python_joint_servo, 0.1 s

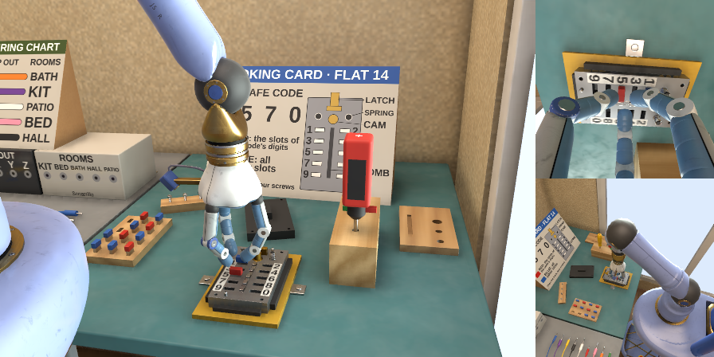R joints -3 48 -37 124 65 30 -61, 379 -182 824, 1 0 -100, 90 -43 1, 16, tips 0 -17 146, 13 8 146, -14 8 146. Torso joints 583. Base. Camera -249 -402 1197, 90 23 -36, 24 -97 -4
arm.servo_j([-0.044, 0.838, -0.654, 2.173, 1.141, 0.528, -1.061])
arm.gripper.move(0.016)
arm.move_thumb(0.000, -0.017, 0.146)
arm.move_index(0.013, 0.008, 0.146)
arm.move_middle(-0.014, 0.008, 0.146)
torso.move(0.583)
base.move(0.000, 0.000, 0.000)

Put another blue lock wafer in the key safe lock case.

arm.servo_j([-0.147, 0.796, -0.661, 2.195, 1.091, 0.525, -1.113])
arm.gripper.move(0.017)
arm.move_thumb(0.000, -0.017, 0.147)
arm.move_index(0.014, 0.008, 0.146)
arm.move_middle(-0.014, 0.009, 0.146)
